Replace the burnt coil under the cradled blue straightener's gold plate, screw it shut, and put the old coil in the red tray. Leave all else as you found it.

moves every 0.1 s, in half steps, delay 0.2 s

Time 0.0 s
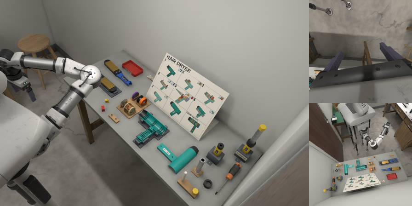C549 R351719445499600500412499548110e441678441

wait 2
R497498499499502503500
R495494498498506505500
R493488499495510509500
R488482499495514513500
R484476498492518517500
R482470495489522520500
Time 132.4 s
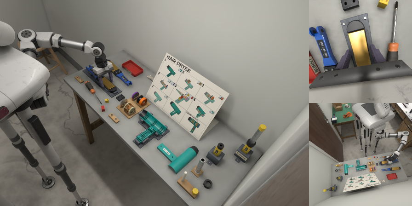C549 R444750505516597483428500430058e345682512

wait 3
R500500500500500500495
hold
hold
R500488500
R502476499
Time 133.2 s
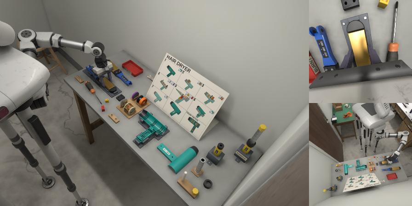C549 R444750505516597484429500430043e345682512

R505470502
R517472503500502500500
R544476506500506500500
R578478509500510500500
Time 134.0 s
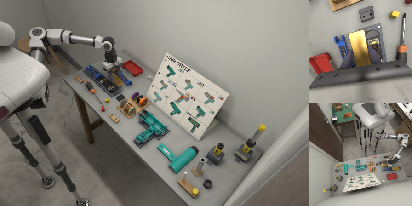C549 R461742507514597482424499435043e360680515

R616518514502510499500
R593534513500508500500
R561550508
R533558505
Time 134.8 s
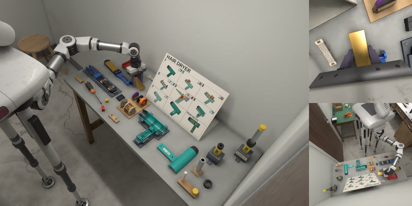C549 R492754512513597481418500443043e395690516

hold
hold
hold
hold
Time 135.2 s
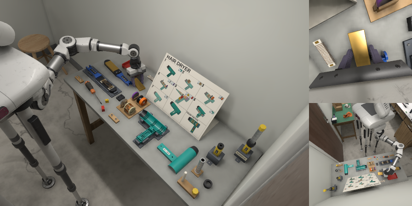C549 R492755512513597481418500443055e395691516

hold
R500488500
R500474500
R500464500
R497460499
R479452498500498500500
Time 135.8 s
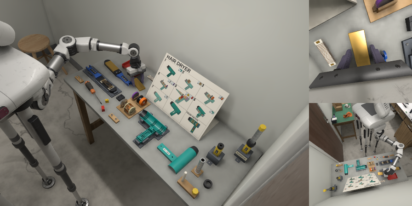C549 R492753512513597481418500443055e395690516

R456446495500496500495
R420454492501492502500
R391468487501490502500
R373480485501488502495e370464499
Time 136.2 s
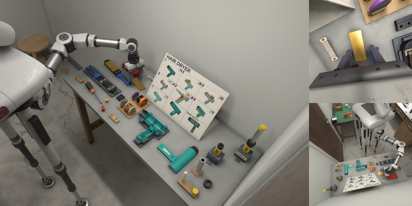C549 R488744511513597481419500442055e390685516

R367482483501486502500
R369484482501486502496
R379486484501488502500
R406490490500490500500
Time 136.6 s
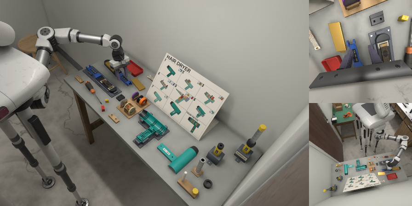C549 R465739508514598484423500436045e367678516

R437494491
R469498494
R488502499499500503500
hold
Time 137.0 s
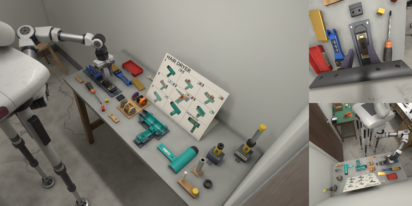C549 R445736505515598486428501430041e347675511

hold
hold
R500520500
R498540501
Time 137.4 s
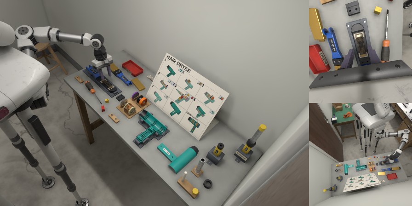C549 R444737505514598485428500430041e346675510

R498556501
R499556503
R498546501
R500532500
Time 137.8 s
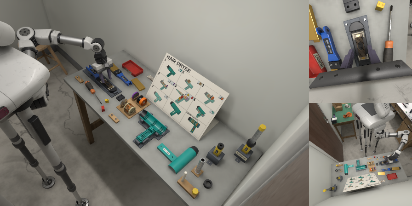C549 R444745505514598485428500430041e346678511

R500514500
hold
hold
R500500500500500500481
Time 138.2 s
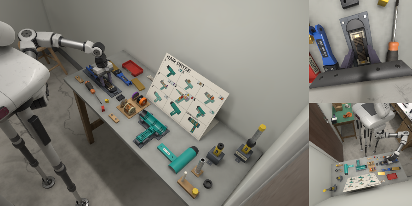C549 R443750505514598485428500430041e346681512

hold
hold
hold
hold
hold
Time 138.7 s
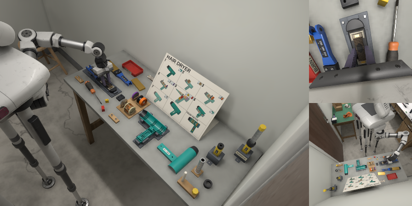C549 R443750505514598485428500430025e346681512

R500500500500500500497
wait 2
R500492500500500500496
R501484502
R502476504
R507474510
R526470528
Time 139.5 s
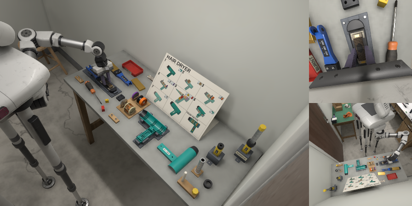C549 R444748505514598485428500430025e346681512

R547470551
R567480577
R579492594
R587500601
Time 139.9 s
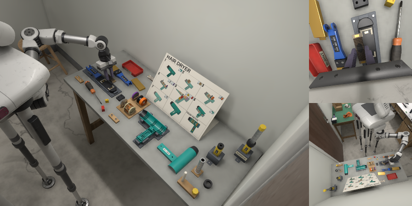C549 R450742512514598485428500430025e350679513

R589500602
R586500600
R581500593
R560500572
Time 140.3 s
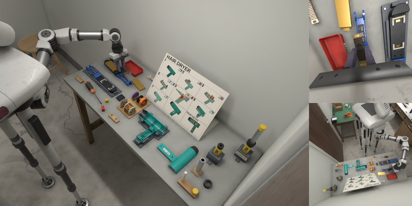C549 R466742533514598484428499431025e369683517

R541502547
R520500526
R509502509
R501504502
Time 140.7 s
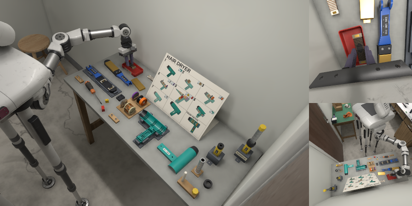C549 R477742546514598485428500430025e386687517

hold
hold
hold
R505508506
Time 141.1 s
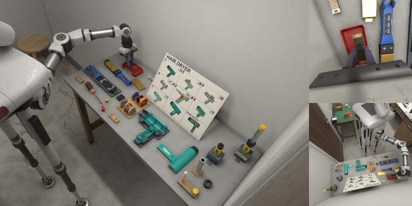C549 R478742546514598485428500430025e388687517

R509520511
R509542511
R505556506
R503550503
R502534499
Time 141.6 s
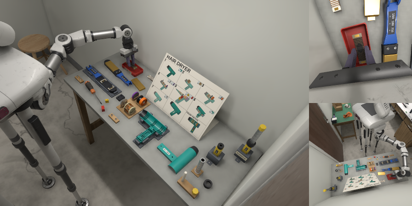C549 R479746548514598485428500430025e390690517

R500518500
R498510501500500500510
hold
R500504500
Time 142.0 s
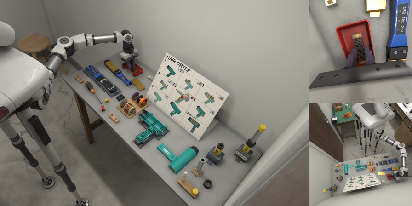C549 R479754548514598485428500430025e390694517

hold
hold
hold
R500486500
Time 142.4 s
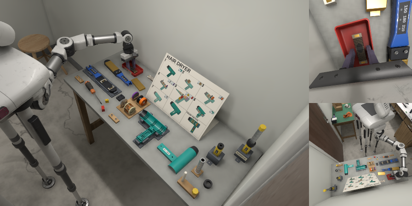C549 R479755548514598485428500430035e390694518

R500472500
R500464500
R504466498
R516462491
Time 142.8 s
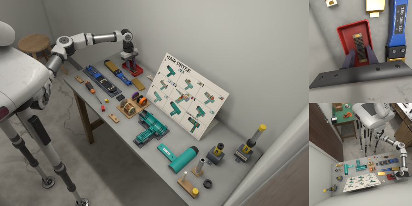C549 R479751548514598485428500430035e390693517

R532458479500502500506
R557464461
R579478447
R596492435
